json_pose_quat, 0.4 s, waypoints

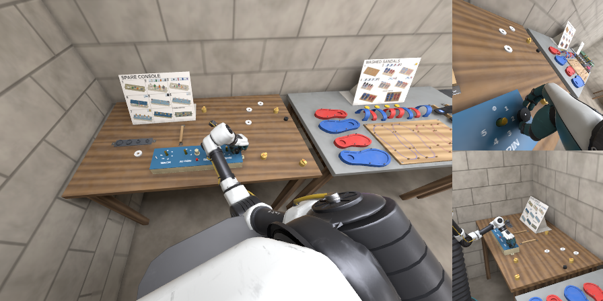R 482 -295 74, -1 1 -100, 22 -98 -1, 30, tips 12 23 124, 24 69 125, 6 68 125, -10 42 56, -22 42 51. Base. Head -25 52. Camera 61 -34 704, 55 -26 -79, -42 -91 0
{"arm": {"position": [0.482, -0.295, 0.074], "rotation": [0.005, -0.994, -0.111, 0.004], "gripper": 0.030, "thumb": [0.012, 0.023, 0.124], "index": [0.024, 0.069, 0.125], "middle": [0.006, 0.068, 0.125], "ring": [-0.010, 0.042, 0.056], "little": [-0.022, 0.042, 0.051]}, "base": [0.000, 0.000, 0.000], "head": [-0.438, 0.909]}

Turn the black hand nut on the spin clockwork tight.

{"arm": {"position": [0.482, -0.296, 0.073], "rotation": [0.005, -0.850, -0.527, -0.001], "gripper": 0.031, "thumb": [0.014, 0.023, 0.124], "index": [0.024, 0.070, 0.125], "middle": [0.007, 0.069, 0.125], "ring": [-0.010, 0.040, 0.062], "little": [-0.021, 0.040, 0.057]}, "head": [-0.435, 0.908]}
